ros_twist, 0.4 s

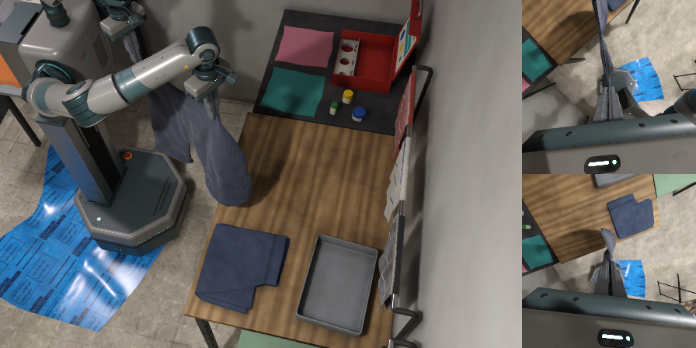R 672 -282 1369, -1 0 -100, -49 -87 0, 3. L 368 -111 1370, 0 -1 -100, -49 -87 0, 2. Base. Camera 1029 -1123 2436, -14 53 -84, 97 22 -2

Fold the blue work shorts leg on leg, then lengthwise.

right_twist: {linear: {x: 0.035, y: -0.048, z: 0.000}, angular: {x: 0.00, y: 0.00, z: 0.26}}
right_gripper: {position: 0.005}
left_twist: {linear: {x: -0.008, y: -0.134, z: 0.000}, angular: {x: 0.01, y: 0.00, z: 0.27}}
left_gripper: {position: 0.000}
cmd_vel: {linear: {x: 0.000, y: 0.000}, angular: {z: 0.000}}
